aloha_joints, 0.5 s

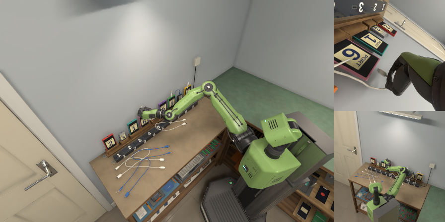R joints -24 122 101 -49 41, 592 -577 214, 37 -93 -5, 93 37 1, 0, tips 17 38 108, 19 50 108, 7 45 62, -10 43 55. Torso joints 523. Base. Camera 642 277 1041, -18 -67 -72, -96 29 -3
[-0.423, 2.126, 1.769, -0.860, 0.721, 0.00, 0.017, 0.038, 0.108, 0.019, 0.050, 0.108, 0.007, 0.045, 0.062, -0.010, 0.043, 0.055, 0.523, 0.000, 0.000, 0.000]

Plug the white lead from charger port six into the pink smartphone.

[-0.451, 2.133, 1.771, -0.876, 0.741, 0.00, 0.019, 0.051, 0.100, 0.022, 0.039, 0.100, 0.007, 0.045, 0.062, -0.010, 0.043, 0.055, 0.523, 0.000, 0.000, 0.001]
